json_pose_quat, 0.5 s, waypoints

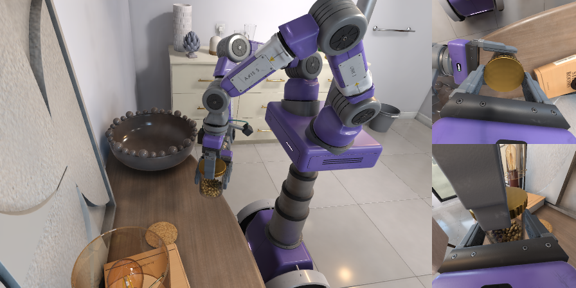R 456 215 167, 35 92 -18, 93 -36 -1, 78. L 453 207 223, 0 0 -100, 38 93 0, 80. Camera 587 826 725, -18 -81 -56, -98 17 7
{"right": {"position": [0.456, 0.215, 0.167], "rotation": [0.363, -0.635, -0.432, -0.527], "gripper": 0.078}, "left": {"position": [0.453, 0.207, 0.223], "rotation": [0.001, -0.191, -0.982, 0.002], "gripper": 0.080}}

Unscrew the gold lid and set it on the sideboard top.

{"right": {"position": [0.456, 0.215, 0.168], "rotation": [0.362, -0.634, -0.432, -0.529], "gripper": 0.068}, "left": {"position": [0.453, 0.207, 0.226], "rotation": [0.004, 0.350, -0.937, 0.001], "gripper": 0.070}}
